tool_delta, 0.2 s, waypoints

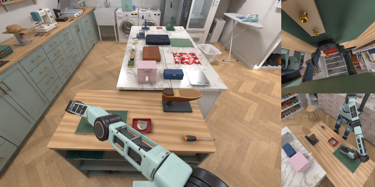R -163 722 456, 81 58 -1, 2 -1 100, 65. Base. Camera 765, 0 69 72, 100 0 0

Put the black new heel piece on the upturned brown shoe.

R481502489500500500491 B500500500
